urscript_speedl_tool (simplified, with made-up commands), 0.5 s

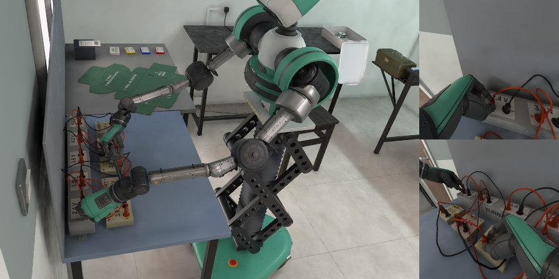R -232 928 1101, 39 76 -51, -80 1 -60, 0, tips 17 36 124, 16 57 126, 6 45 62, -10 43 55, -22 42 51. L -275 885 821, -45 78 43, 68 -2 73, 0, tips 15 -36 124, 16 -57 125, 7 -45 62, -10 -43 56, -22 -42 51. Base. Camera 972, 7 58 81, 99 -12 0

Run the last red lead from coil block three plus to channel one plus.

right: speedl(in_tool([0.000, 0.000, 0.000, 0.00, 0.00, 0.00]), a=5)
right: rq_move(255)
right: set_thumb([0.000, 0.006, -0.003])
right: set_index([-0.001, -0.003, -0.002])
right: set_middle([0.000, 0.000, 0.000])
right: set_ring([0.000, 0.000, 0.000])
right: set_little([0.000, 0.000, 0.000])
left: speedl(in_tool([0.001, -0.001, -0.001, 0.00, 0.00, 0.00]), a=5)
left: rq_move(255)
left: set_thumb([-0.001, 0.009, 0.005])
left: set_index([-0.002, -0.008, 0.005])
left: set_middle([0.000, 0.000, 0.002])
left: set_ring([0.000, 0.000, 0.000])
left: set_little([0.000, 0.000, 0.000])
set_base([0.000, 0.000, 0.000])
